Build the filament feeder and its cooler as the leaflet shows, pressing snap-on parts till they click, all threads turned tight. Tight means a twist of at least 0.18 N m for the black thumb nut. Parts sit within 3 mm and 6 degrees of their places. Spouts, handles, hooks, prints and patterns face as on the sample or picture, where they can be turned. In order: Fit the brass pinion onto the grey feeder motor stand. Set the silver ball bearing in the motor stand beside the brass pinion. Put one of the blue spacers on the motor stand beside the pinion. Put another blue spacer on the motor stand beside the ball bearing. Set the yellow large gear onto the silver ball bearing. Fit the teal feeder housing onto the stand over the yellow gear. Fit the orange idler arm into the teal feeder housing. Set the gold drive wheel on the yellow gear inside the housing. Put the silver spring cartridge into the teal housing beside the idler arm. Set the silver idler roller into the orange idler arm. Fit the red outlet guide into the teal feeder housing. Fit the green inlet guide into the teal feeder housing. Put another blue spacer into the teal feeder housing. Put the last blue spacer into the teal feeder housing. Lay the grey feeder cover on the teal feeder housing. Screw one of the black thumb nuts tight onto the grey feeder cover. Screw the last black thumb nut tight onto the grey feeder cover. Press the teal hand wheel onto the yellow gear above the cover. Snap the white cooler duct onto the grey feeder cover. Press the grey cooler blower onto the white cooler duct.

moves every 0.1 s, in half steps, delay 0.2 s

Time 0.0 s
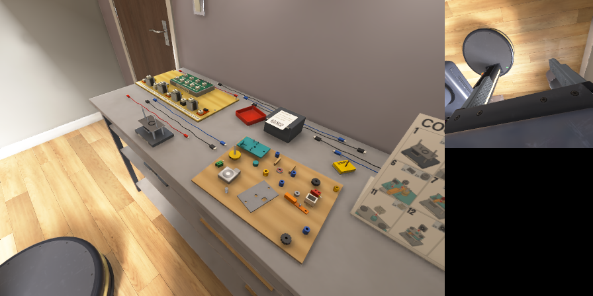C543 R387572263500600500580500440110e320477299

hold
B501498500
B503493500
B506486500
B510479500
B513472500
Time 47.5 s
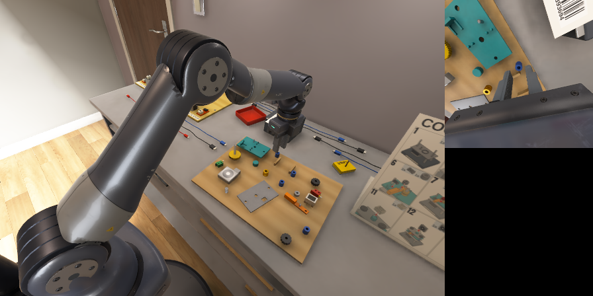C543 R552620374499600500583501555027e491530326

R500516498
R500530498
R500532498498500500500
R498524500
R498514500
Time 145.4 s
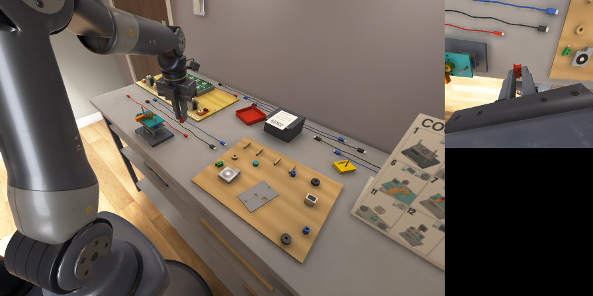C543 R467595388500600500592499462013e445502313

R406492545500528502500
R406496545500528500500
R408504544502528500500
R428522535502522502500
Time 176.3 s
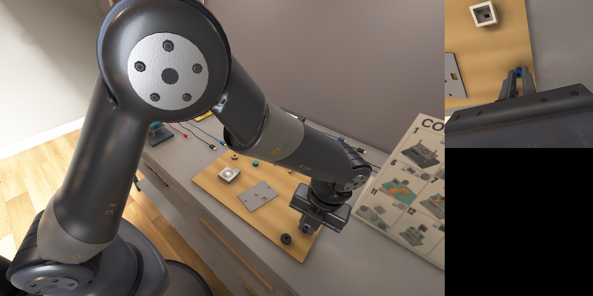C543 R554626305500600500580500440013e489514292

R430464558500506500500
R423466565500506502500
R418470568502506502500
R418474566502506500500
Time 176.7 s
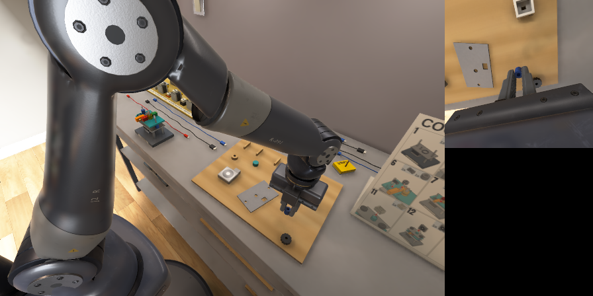C543 R542618316500600500578500437013e480508295

R418474566500506500500
R420474568500506502500
R420476568502506502500
R420478566502506500500
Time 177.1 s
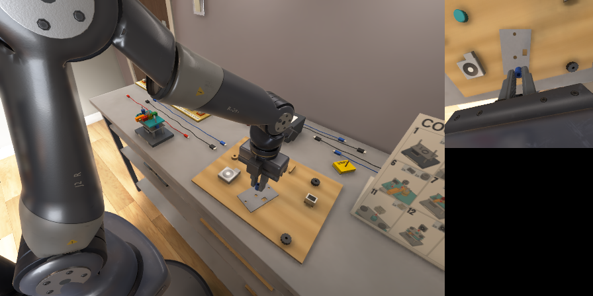C543 R524612331500600500575500434013e466503298

R418478566502508500500
R418478568502508502500
R418478570500506502500
R420478568500506500500
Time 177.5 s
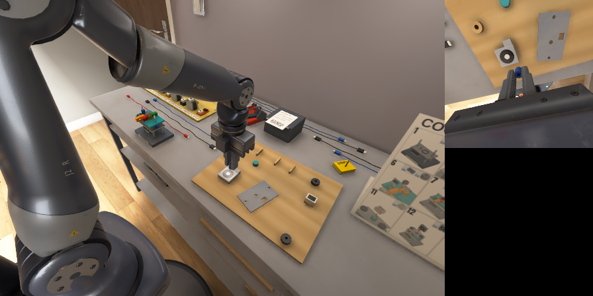C543 R506608346500600500571500430013e456500299

R420480568502506500500
R420482568502506502500
R420480568502506502500
R420480568502506502500
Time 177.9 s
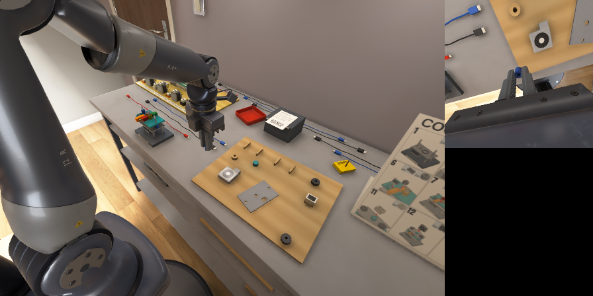C543 R489603362500600500568500427013e449499301

R420482568500506500500
R418484570500508500500
R418484568502508502500
R420484568502506502500
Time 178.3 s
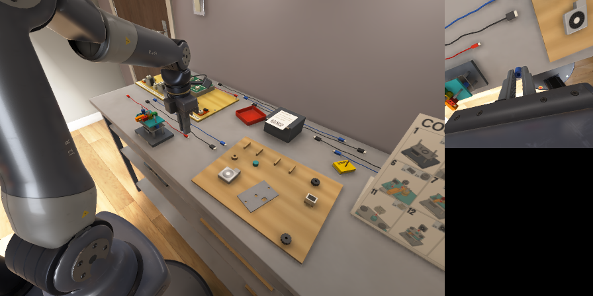C543 R471599377500600500564499423013e445500306

R420486568500506500500
R420490566500506500500
R425496561502506502500
R435502553502506502500
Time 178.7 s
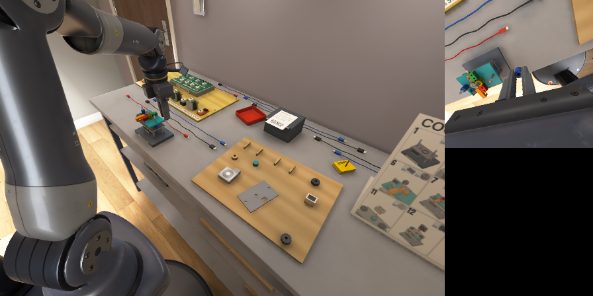C543 R453596393501600499560499420013e441503315

R459508533
R481510517
R495506505
hold
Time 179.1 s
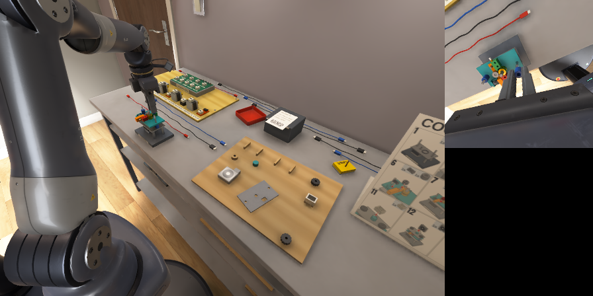C543 R441597403500600500557500418013e437507324

hold
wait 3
R503498496
hold
hold
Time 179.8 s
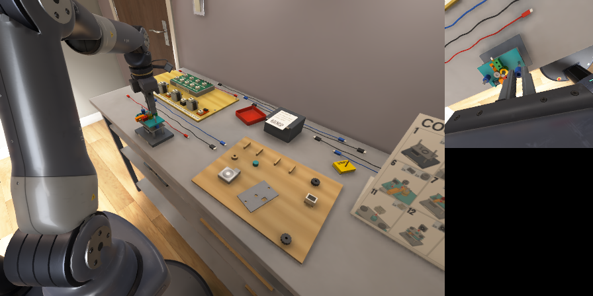C543 R441598403500600500557500418013e437507325

hold
R501506496
R501514496500500498500
R500518498
R500518498
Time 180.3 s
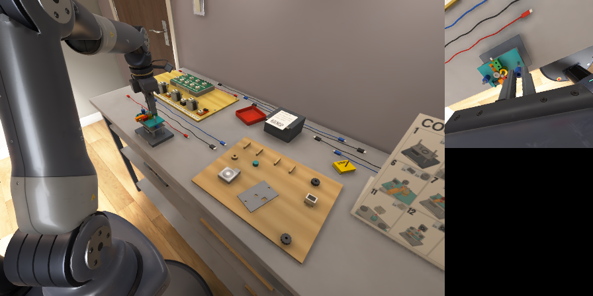C543 R441598403500600500557500418013e437507325

R502526498
R502534498
R500530498
R500518498
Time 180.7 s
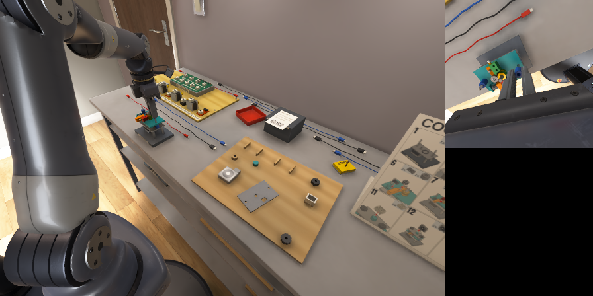C543 R441603403500600500557500418013e437508326

R500508498
hold
hold
R500498498
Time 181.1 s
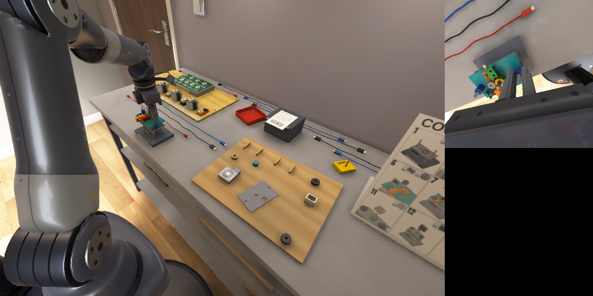C543 R441608403501600500557500418013e437509328

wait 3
R502498498500500500510
R502498498500500500507
hold
hold
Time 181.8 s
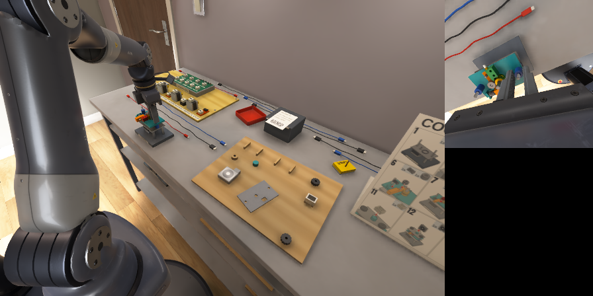C543 R441608403501600500557500418022e437509328

R500496498
R500486498
R503470496
R508446491
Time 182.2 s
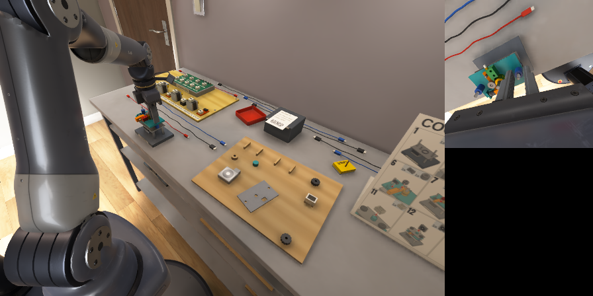C543 R441607403501600500557500418020e437509328

R522444480
R551468459
R574498441500502500500
R584512434
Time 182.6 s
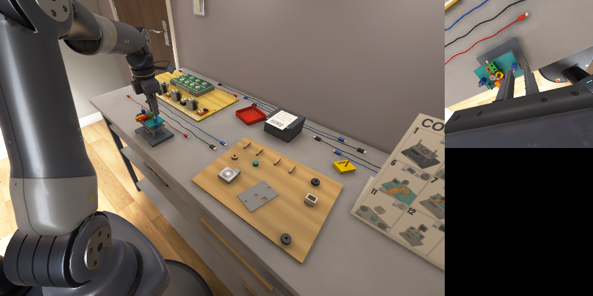C543 R444598400501600500557500418020e438506323

R579516436
R579520436500502500500
R581520436500502500540
R581522436500502500540
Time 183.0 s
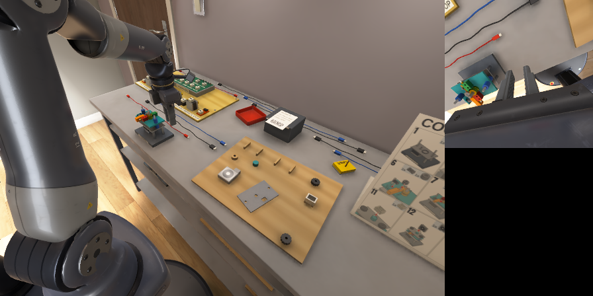C543 R462600386500600500557500418020e443502314

R579522436500500500540
R577522437500500500540
R579522438498502498538
R579524438498502498500
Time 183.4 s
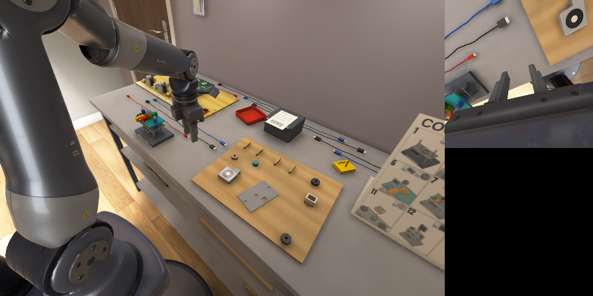C543 R479605372499600501556501417043e448501308

R579524438
R581524436
R579524438500502500500
R577526437
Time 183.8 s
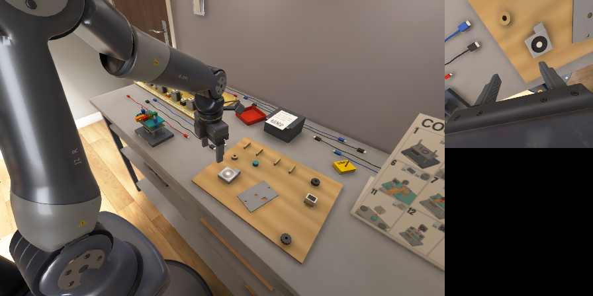C543 R497611358500600501555501416076e453501305

R577526437
R577524439
R574524443498502498500
R562520451
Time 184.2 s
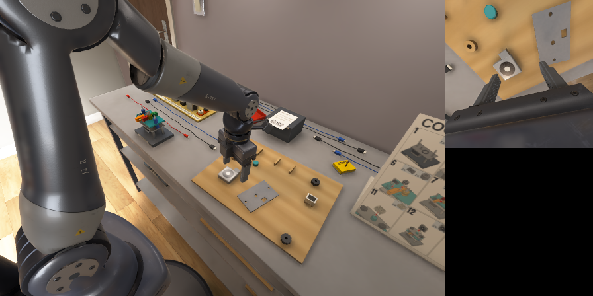C543 R514617344499600501554501416076e462503304

R548514462
R536510472
R526508481
R512504490
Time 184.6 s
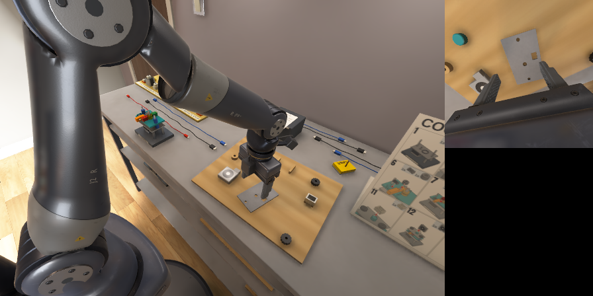C543 R526621334500600501554501416076e471506302

hold
hold
hold
hold
R498500500
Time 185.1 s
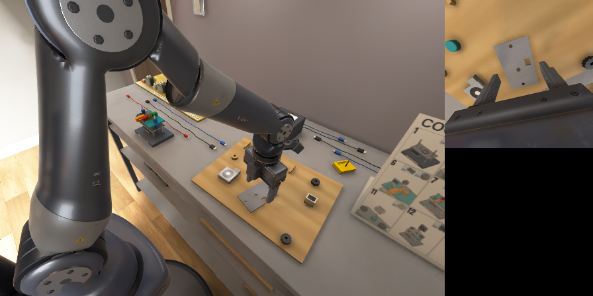C543 R529622333500600500554500416076e473507302

R496500499
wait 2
R500514500
R500530500
R500534500
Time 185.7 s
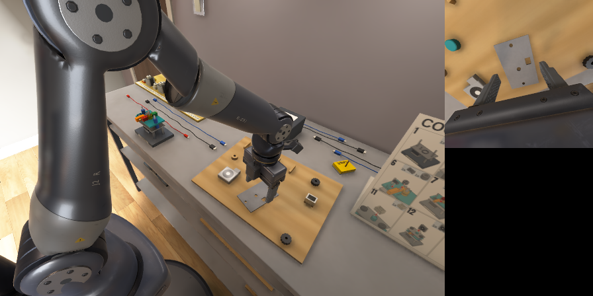C543 R528622333500600500554500416076e473506302

R498526500
R498514500
hold
hold
